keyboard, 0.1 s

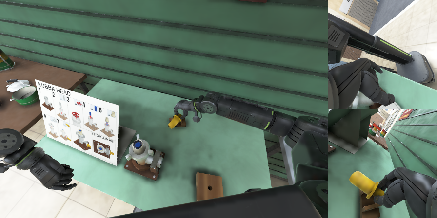R 77 551 393, -16 99 1, -78 -14 61, 16, tips 12 19 105, 19 47 106, 5 48 105, -8 35 47, -19 35 42. L -323 494 94, 25 95 21, -65 1 76, 41, tips 12 -3 104, 13 -75 105, 5 -37 62, -8 -34 55, -18 -33 50. Base. Head -8 52. Camera 629, 0 79 62, 100 0 0

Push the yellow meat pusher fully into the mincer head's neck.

R> d1 f2 s5 i1 e3 j1 x15 ring 0 2 -1
